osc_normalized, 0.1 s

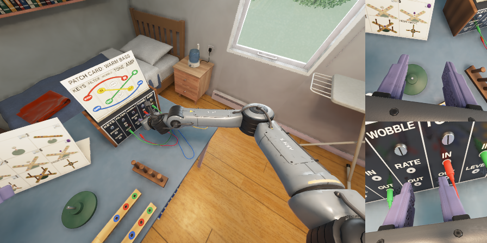R 704 -61 122, 79 24 -56, 30 -96 0, 37. L 459 328 355, 64 -8 -77, -12 -99 1, 50. Base. Camera 224 -36 687, 51 -29 -81, -49 -87 0

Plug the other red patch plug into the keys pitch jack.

[-0.063, 0.069, -0.079, 0.000, 0.000, -0.026, 0.02, 0.000, 0.000, 0.000, 0.000, 0.000, 0.000, -0.07, 0.000, 0.000, 0.000]
